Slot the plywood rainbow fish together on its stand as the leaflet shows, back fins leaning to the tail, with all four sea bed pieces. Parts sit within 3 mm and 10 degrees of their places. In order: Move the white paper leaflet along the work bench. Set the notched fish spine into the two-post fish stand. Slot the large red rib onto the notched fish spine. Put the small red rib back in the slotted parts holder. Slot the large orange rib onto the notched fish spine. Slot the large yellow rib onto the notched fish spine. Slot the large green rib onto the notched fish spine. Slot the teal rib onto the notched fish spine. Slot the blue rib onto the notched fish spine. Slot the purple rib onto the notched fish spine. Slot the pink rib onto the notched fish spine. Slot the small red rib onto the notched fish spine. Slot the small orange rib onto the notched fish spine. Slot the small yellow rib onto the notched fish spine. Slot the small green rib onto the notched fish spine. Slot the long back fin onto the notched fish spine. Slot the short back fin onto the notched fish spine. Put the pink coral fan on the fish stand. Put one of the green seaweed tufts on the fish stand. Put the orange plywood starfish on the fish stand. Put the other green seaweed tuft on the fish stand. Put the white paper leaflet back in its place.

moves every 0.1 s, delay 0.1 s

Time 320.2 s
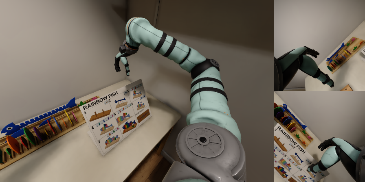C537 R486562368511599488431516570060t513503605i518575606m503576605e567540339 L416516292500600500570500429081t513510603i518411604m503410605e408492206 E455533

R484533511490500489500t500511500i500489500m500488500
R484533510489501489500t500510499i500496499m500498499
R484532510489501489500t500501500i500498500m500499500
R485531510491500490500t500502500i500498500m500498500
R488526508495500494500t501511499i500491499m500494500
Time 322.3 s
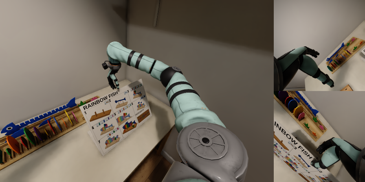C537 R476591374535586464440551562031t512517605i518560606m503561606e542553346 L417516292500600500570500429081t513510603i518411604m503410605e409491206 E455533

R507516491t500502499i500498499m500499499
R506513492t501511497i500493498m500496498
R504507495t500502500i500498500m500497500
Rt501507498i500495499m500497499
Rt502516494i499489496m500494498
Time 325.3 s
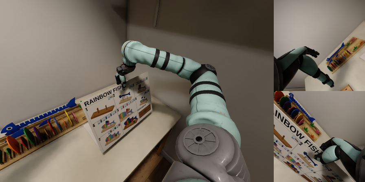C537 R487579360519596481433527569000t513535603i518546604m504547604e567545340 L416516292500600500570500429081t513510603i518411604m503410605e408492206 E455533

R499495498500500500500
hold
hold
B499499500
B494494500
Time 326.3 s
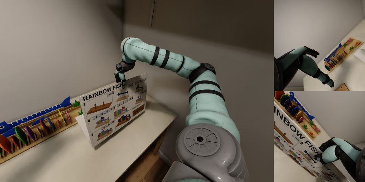C537 R488577360519596481433527569000t513535603i518546604m504547605e569544340 L418516291501600500570500429081t513510603i518411604m503410605e411491206 E455533

B466464501
B473471501
B482481500
hold
hold
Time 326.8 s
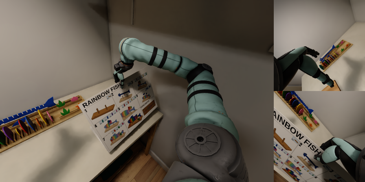C537 R485578360518597481432526569000t514535603i518546604m504546604e562545341 L415515291500600500570500429081t513510603i518411604m503410605e405492206 E455533

hold
hold
hold
hold
hold
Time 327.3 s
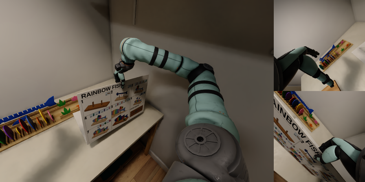C537 R487578361519596481433527569000t514535603i518546604m504547604e567545340 L417516292500600500570500429081t513510603i518411604m503410605e410491206 E455533

hold
hold
R499504498m499497499
R502511498
R504512498
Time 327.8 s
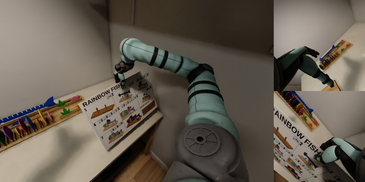C537 R487579361519596481433527569000t514535603i518546604m504546604e566545340 L416516292500600500570500429081t513510603i518411604m503410605e408492206 E455533

R504510498 L503498498
R502505498
hold
hold
hold
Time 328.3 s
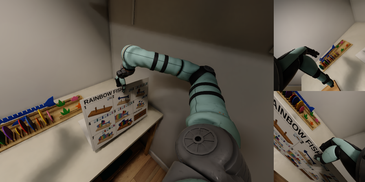C537 R487584360519596481433526569000t514535603i518546604m503547605e568547340 L417516292500600500570500429081t513510603i518411604m503410605e408491206 E455533

R500506499
R500514499
R500515498
R499512499500501500500
R494509505498501498500
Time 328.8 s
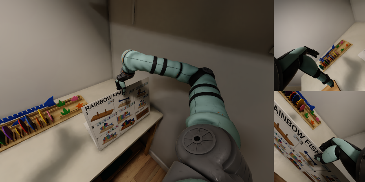C537 R487590361519596481433527569000t514535603i518546604m503546605e568549340 L417516292500600500570500429081t513510603i518411604m503410605e408491206 E455533

R488507511495500495500
R483510516493500492500
R480514519491500491500
R481515517492500492500
R485513513494499493500t501513494i499492497
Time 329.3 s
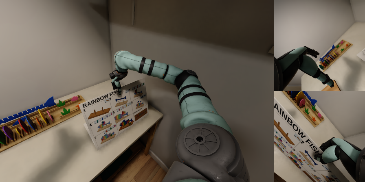C537 R480595368528592471437540566000t513535603i518545604m503546604e554555345 L417516292500600500570500429081t513510603i518411604m503410605e408492207 E455533

R491509506496499495500
R496504502498500497500
R499500500
R500499499500500500500
R500498498
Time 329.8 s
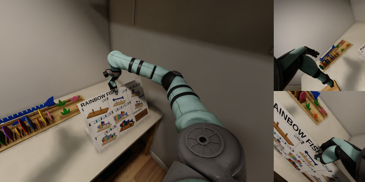C537 R476599372535586464440550562000t513535603i517546604m503547605e543557345 L417516291500600500570500429081t513510603i518411604m503410605e409491206 E455533

hold
R500498498t501509496i500493497m501497499
Rt500503499i500498499m500499500
Rt500499500i500501500m500501500
Rt500499500i500502500
Rt500498500i500502500m500502500
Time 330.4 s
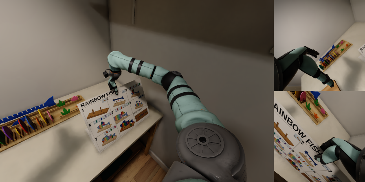C537 R476599372535587464440550562002t513534603i518548605m503548605e543557346 L417516292500600500570500429081t513510603i518411604m503410605e409491206 E455533

Rt500498500i500502500m500503500
Rt500494500i500505500m500506500
Rt500493501i500506501m500507500
Rt500493501i500506500m500504500
Ri500502500
hold
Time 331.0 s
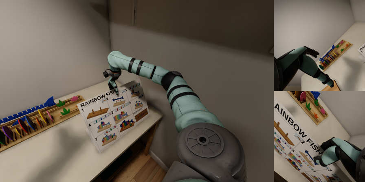C537 R476599372535587464440550562015t513527604i518555605m503555605e543557346 L417516292500600500570500429081t513510603i518411604m503410605e409491206 E455533

Rt500498500
R500498499
R499497499
R499495500
R497491501
R495486504
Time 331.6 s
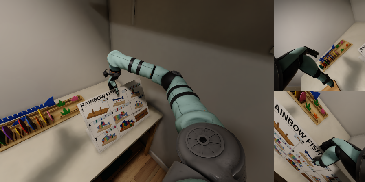C537 R476599373535587464440550562018t513524604i518555605m503555605e543557346 L417516292500600500570500429081t513510603i518411604m503410605e408491206 E455533

R491474509
R487464512
R490466508
R496471502
R505468495
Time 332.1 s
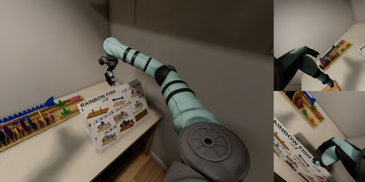C537 R471587378535586464440550562018t513524604i518555605m503555605e534550346 L417516292500600500570500429081t513510603i518411604m503410605e409491206 E455533

R511463490
R513461488
R512462488
R509470491
R506479494
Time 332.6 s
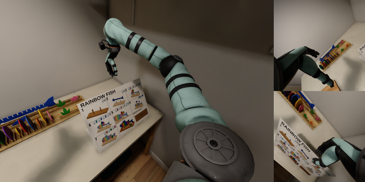C537 R476567374535587464440550562018t513524604i518555605m503555605e538540345 L417516292500600500570500429081t513510603i518411604m503410605e408491206 E455533

R503488496
hold
hold
hold
B500501496
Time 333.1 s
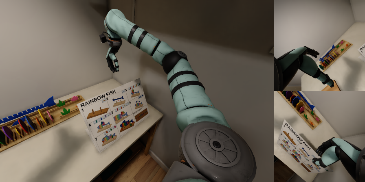C537 R477561373535587464440550562018t513524604i518555605m503555605e539536344 L417516292500600500570500429081t513510603i518411604m503410605e409491206 E455533

B501503487
B503505473
B504508459
B505510448
B507512439
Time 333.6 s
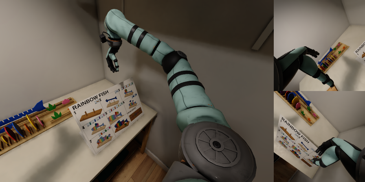C537 R477561373535587464440550562018t513524604i518555605m503555605e539536345 L417516292500600500570500429081t513510603i518411604m503410605e408491206 E455533

B508514432
B507514428
B507514428
B507514432
B507513437
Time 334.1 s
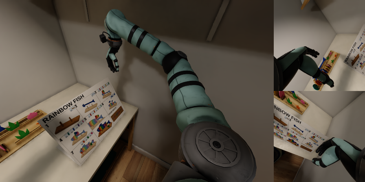C537 R477561373535587464440550562018t513524604i518555605m503555605e536536346 L417516292500600500570500429081t513510603i518411604m503410605e410491204 E455533

B506510446
B504508457
B503506470
B502504484
hold
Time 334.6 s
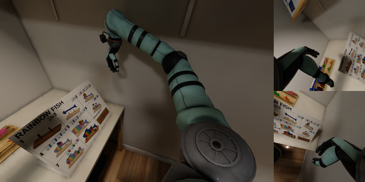C537 R477561373535587464440550562018t513524604i518555605m503555605e539536345 L417516292500600500570500429081t513510603i518411604m503410605e409491206 E455533

hold
hold
hold
R500499499
R500503499e499501500 L499504499e498505502
R499511499e500505501 L499511499e497512503
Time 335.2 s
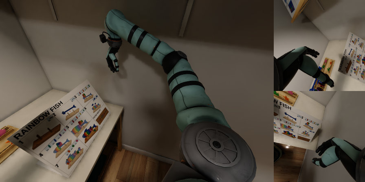C537 R477561373535587464440550562018t513524604i518555605m503555605e539536344 L417516292500600500570500429081t513510603i518411604m503410605e408491206 E455533

R499518499e500512503 L498518499e495520504
R499524499e501518504 L498524500500500499500e494524504
R499527499499500499500e501521505 L499527500e493524504
R500523499e500519504 L500523499e494522504
R501518498e501518504 L501518498500500500500e496520504
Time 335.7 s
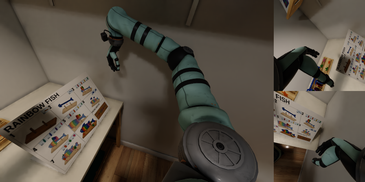C539 R481563369536586463440551562018t513524604i518555605m503555605e544533342 L420518289501600500570499429081t513510603i518411604m503410605e409491204 E455533

R501515498e500519504 L501517497e496521504
R501516498e499520505 L501517497e495522504
R500518498e500520505 L500517498e495522504
R500518498e500520504 L500518498e495521504
R501516498e501519504 L501517497e496520503
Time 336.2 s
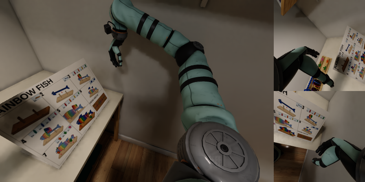C541 R487560364536586463441551562018t513524604i518555605m503555605e552529339 L425515284501600500570499428081t513510603i518411604m503410605e412488200 E455533

R501510497501500501500e500517504 L502512496e498518502
R502502497e499512503 L502504495501500501500e501513502
R502497497 L502497496
L502496497
hold
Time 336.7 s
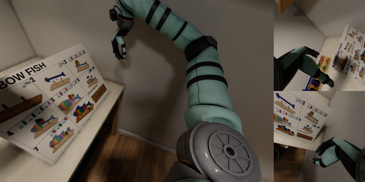C543 R493554359535587464441550563018t513524604i518555605m503555605e559525334 L431508278500600500569500428081t513510603i518411604m503410605e416484195 E455533

hold
hold
E507500
E527500
E556500
